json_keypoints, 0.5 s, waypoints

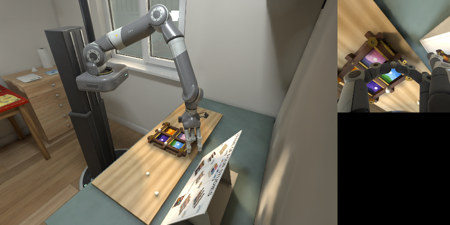R 600 -131 84, 0 0 -100, 39 -92 0, 8, tips 0 -18 159, 30 95 176, 0 14 160, -30 95 176. Base. Camera 622 -885 729, -15 83 -54, 98 19 1
{"arm": {"points": [600.0, -131.5, 204.2, 594.8, -118.4, 84.2, 606.1, -144.6, 84.3], "thumb": [0.0, -18.1, 158.9], "index": [30.3, 94.9, 176.5], "middle": [0.0, 13.7, 160.4], "ring": [-30.3, 94.5, 176.0]}, "base": [0.0, 0.0, 0.000]}

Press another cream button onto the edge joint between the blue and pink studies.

{"arm": {"points": [597.0, -132.7, 198.2, 593.4, -123.4, 78.2, 601.3, -141.8, 78.2], "thumb": [0.0, -1.1, 147.7], "index": [30.3, 95.3, 175.9], "middle": [0.0, -10.5, 144.2], "ring": [-30.3, 94.1, 176.2]}}
